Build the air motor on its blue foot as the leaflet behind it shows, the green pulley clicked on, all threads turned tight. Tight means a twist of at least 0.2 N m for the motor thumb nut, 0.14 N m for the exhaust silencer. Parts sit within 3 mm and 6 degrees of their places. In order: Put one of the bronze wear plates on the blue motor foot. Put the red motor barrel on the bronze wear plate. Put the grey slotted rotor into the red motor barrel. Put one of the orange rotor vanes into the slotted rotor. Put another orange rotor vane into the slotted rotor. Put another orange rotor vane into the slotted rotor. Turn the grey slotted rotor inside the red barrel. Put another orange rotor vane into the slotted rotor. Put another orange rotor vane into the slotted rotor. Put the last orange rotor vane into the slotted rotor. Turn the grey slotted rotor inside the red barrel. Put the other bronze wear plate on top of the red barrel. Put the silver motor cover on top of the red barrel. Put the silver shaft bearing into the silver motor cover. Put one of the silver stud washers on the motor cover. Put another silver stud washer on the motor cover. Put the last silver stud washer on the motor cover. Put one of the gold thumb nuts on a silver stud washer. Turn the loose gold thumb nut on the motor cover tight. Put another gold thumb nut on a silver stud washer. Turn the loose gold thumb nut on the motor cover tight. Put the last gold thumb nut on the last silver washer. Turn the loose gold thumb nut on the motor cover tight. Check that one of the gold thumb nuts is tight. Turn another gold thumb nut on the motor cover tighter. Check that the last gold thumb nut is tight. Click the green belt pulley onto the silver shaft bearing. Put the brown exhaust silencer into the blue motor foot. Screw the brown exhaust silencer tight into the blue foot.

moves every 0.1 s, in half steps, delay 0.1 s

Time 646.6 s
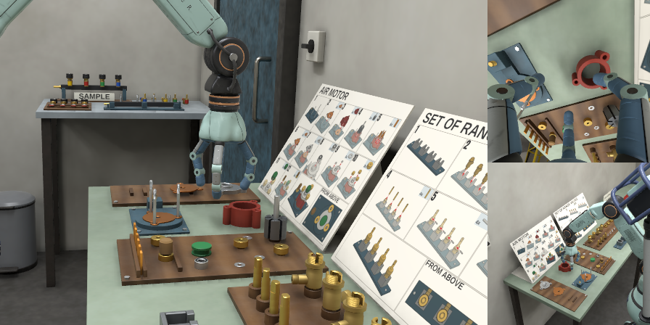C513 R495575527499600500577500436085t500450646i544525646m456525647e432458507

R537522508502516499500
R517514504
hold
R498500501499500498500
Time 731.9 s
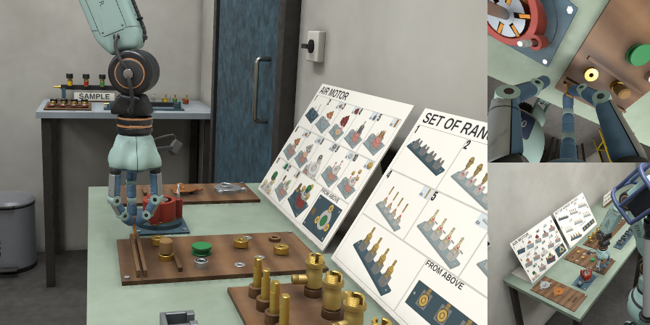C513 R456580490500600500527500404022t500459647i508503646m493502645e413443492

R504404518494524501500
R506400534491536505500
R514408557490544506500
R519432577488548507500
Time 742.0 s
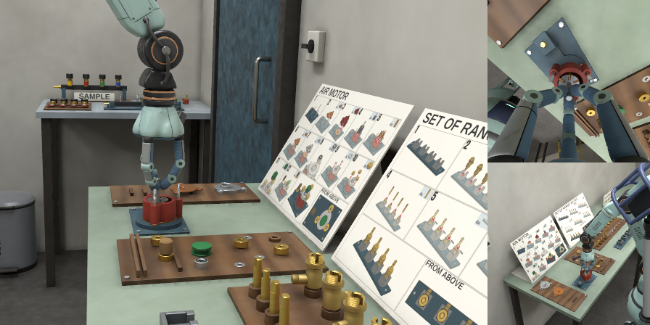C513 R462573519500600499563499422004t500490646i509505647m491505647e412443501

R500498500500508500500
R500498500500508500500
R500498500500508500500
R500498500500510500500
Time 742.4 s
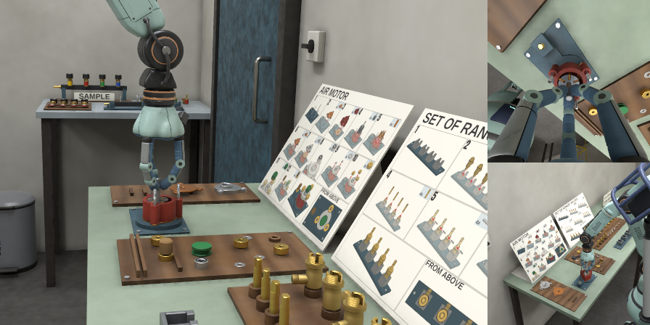C513 R462573519500600499558499419004t500490646i509505647m491505647e412443501

R500498500500510500500
R500498500500508500500
R499498498500508500500
R499498498500508500500
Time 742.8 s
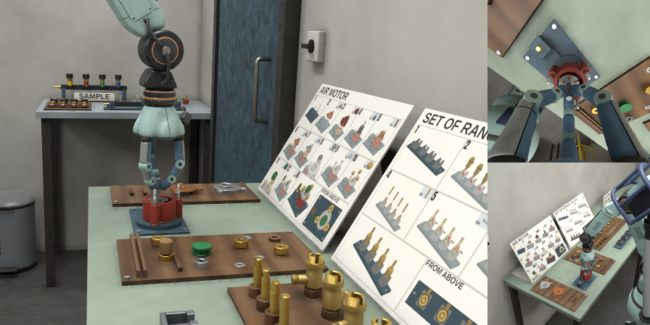C513 R463573519500600499552499415004t500490646i509505647m491505647e412443501

R500500500500508500500
R500500500500508500500
R500498500500508500500
R500498500500508500500
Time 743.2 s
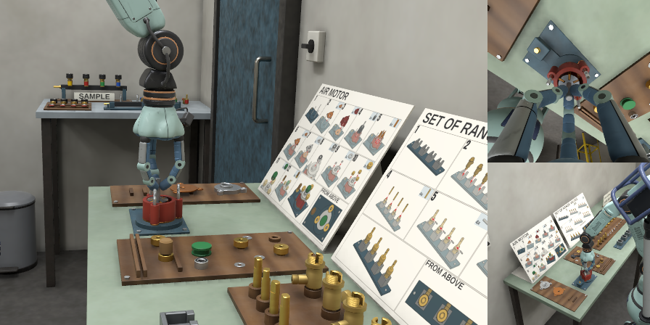C513 R462573519499600499547499412004t500490646i509505647m491505647e412443501

R500498500500508500500
hold
hold
hold
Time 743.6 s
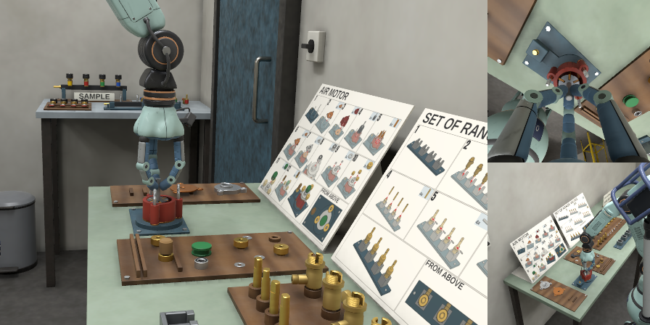C513 R462573519499600499542499409004t500490646i509505647m491505647e412443501

hold
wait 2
R500496500
hold
hold
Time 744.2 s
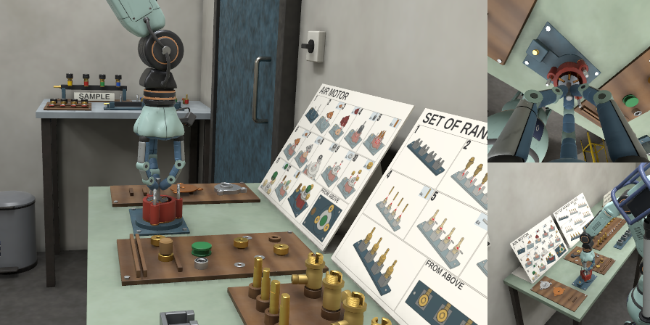C513 R463573519499600499542499409004t500490646i509505647m491505647e412443501

hold
R500498500500506500500
R500498500500510500500
R500498500500512500500
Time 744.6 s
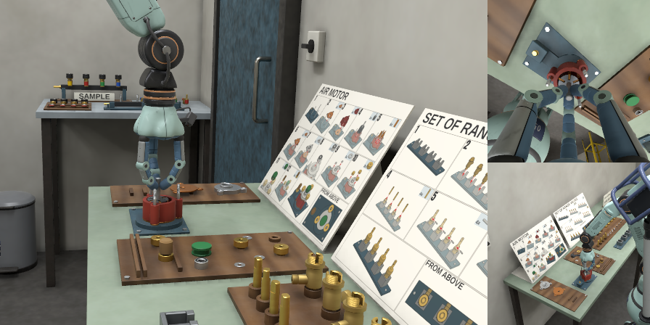C513 R463573519499600499540499408004t500490646i509505647m491505647e411443501

R500498500500512500500
R500498500500512500500
R500498500500512500500
R500498500500512500500
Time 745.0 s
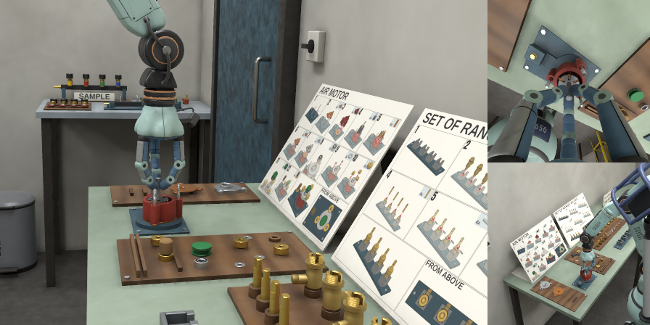C513 R463573519499600499531499405004t500490646i509505647m491505647e412443501

R497498499499510498500
R497498499499506498500
R500498500
hold
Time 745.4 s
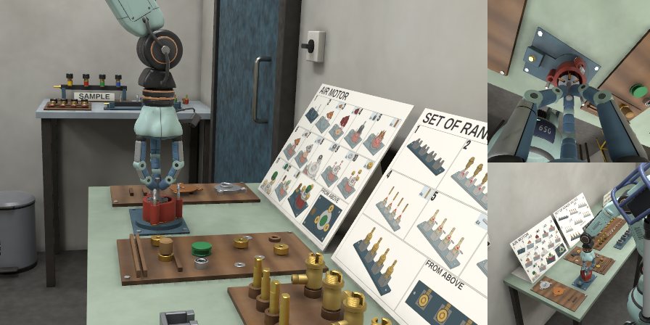C513 R462573519500600499525499403004t500490646i509505647m491505647e411443501

hold
R501498502
hold
R501498502500496500500
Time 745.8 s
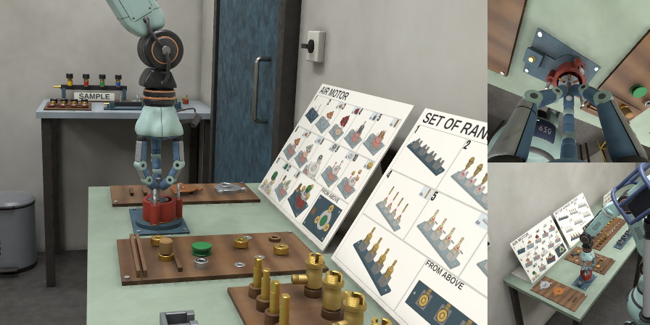C513 R463573519500600499525499403004t500490646i509505647m491505647e411443501

R500498500500494500500
hold
R500498500500498500500
hold
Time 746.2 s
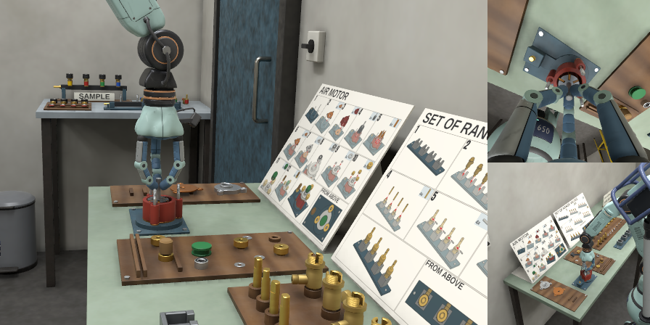C513 R463573519500600499528499404004t500490646i509505647m491505647e411443501

hold
Rt500507496i490495494m510494494
Rt500501500i499500500m501500500
Rt500498500i502501500m498501500
Rt500496500i503502500m497502500
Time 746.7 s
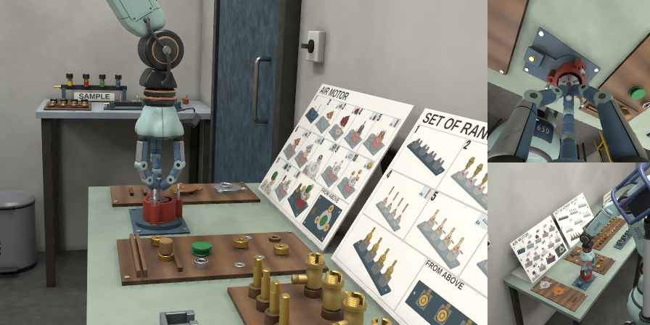C513 R463573519500600499528499404006t500489646i510506647m491505647e412443501

Rt500490499i509505499m491505499
Rt500478500i518510500m480512499
Rt500470500i526515500m473516499
Rt500472500i525514500m475515500
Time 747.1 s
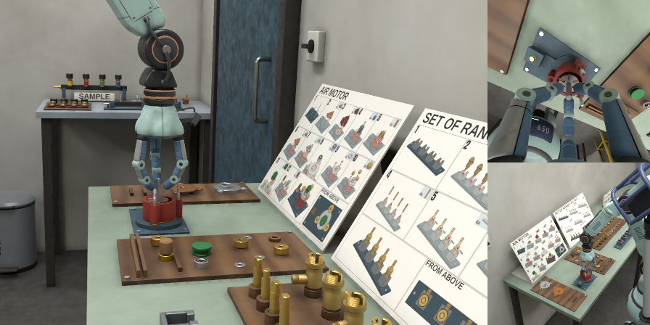C513 R463573519500600499528499404027t500478646i518511647m482511647e411443501

Rt500481500m484509500
hold
Rt500498500
hold
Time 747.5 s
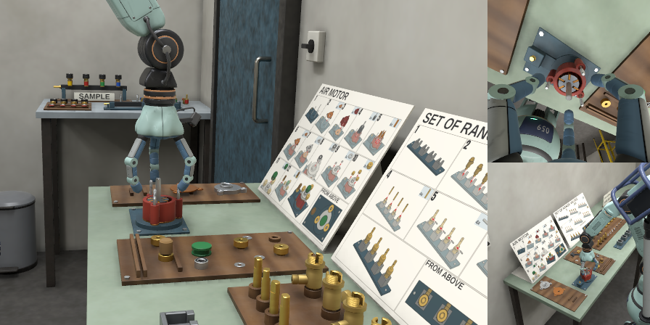C513 R463573519500600499528499404082t500450647i542524647m458524647e411443501

R500504500502518499500
R499508503502550499500
R500512504500576500500
R500512504500586500500
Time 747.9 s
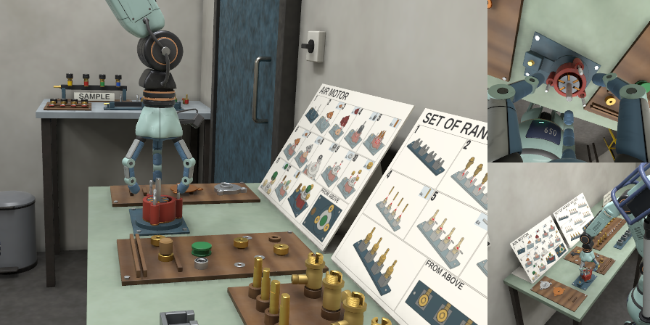C513 R463574520500600499511499401084t500450647i543524646m457525647e412443502

R499514503500588500500
R499516503500576500500
R499522503500552500500
R499530503500524500500
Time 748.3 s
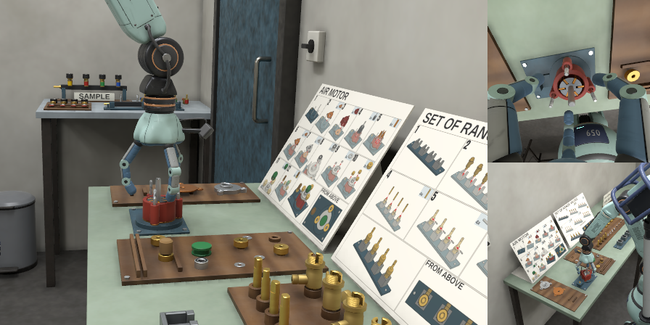C513 R463577520500600499451499413084t500450647i543524646m457525647e414445503

R500526500
hold
hold
hold
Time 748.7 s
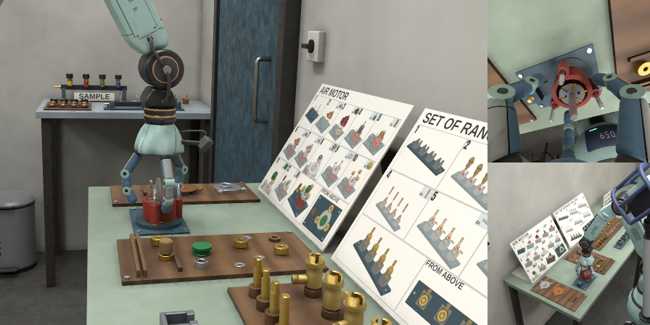C513 R463582521500600499442499419084t500450647i543524646m457525647e418447504

R499500503
R499500506
R497500507
R499500506
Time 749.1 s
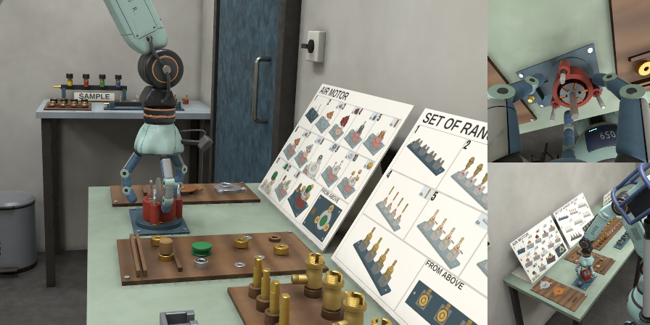C513 R462581521500600499442499418084t500450647i543524646m457525647e418447504

R500500504
R499500503
hold
hold
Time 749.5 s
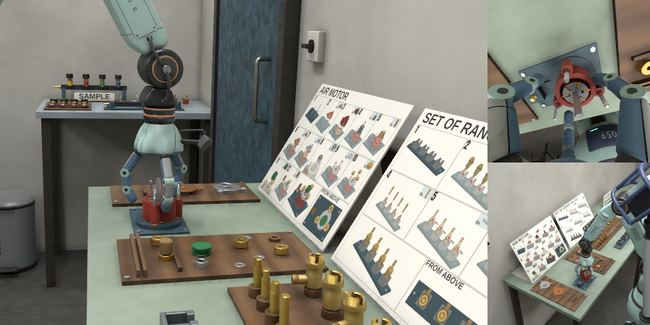C513 R462581522500600499442499418084t500450647i544525647m457525647e418447505

hold
hold
hold
R500502500i499500500
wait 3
R499500503
R500500504
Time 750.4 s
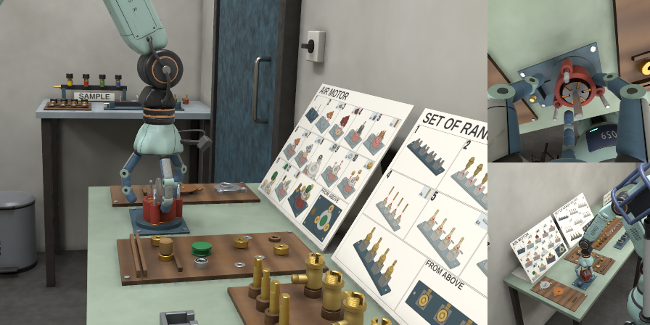C513 R462582522500600499442499418084t500450647i544525647m457525647e418447505

R500500504
R499500503
hold
hold
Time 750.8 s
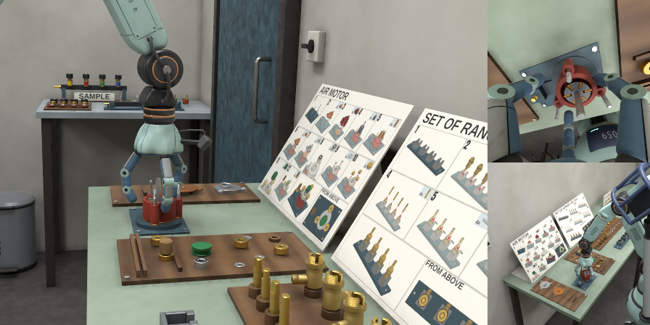C513 R462582523500600499442499418085t500450647i544526647m457525647e418447505

R500500496
R501498490
R503494489
R503490493
R502492496
